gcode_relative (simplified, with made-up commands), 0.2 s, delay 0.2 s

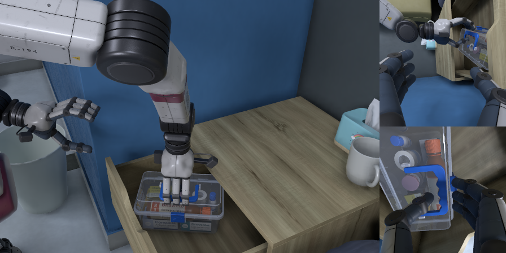R 651 -207 144, -1 0 -100, -52 -85 0, 29, tips 0 -24 145, 23 23 147, 0 23 147, -23 23 146. L 474 -68 307, 84 -49 -25, -22 12 -97, 92, tips 0 55 145, 23 -54 147, 0 -54 147, -23 -54 147. Camera 375 -835 807, 37 75 -55, 90 -44 0

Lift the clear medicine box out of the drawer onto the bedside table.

T1 G91 G1 X0.1 Y-0.2 Z-2.3 A0.0 B0.0 C0.0 S28.8
T1 M100 (thumb) 0.0 1.2 0.2
T1 M100 (index) 0.0 -1.8 0.2
T1 M100 (middle) 0.0 -1.8 0.2
T1 M100 (ring) 0.0 -1.1 0.0
T2 G91 G1 X0.0 Y0.0 Z0.0 A0.0 B0.0 C0.0 S92.3
